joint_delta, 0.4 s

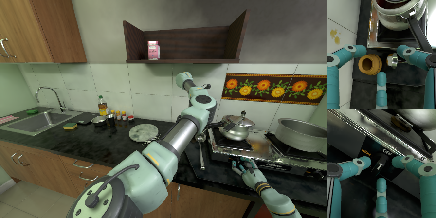R joints 49 -13 -41 45 -108 25 -153, 681 239 80, 55 81 -20, 83 -56 -2, 40, tips 0 -28 146, 24 14 146, -24 14 146. L joints 103 12 80 56 85 121 150, 660 520 346, 65 -20 -74, -29 -96 1, 55, tips 0 36 147, 31 -18 147, -31 -18 147. Torso joints 455. Camera 76 82 616, 48 78 -40, 85 -52 0

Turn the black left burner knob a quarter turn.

R500500500501500500501491t500508500i493496500m507496500 L500500500500500500500499t500500500i500500500m500500500
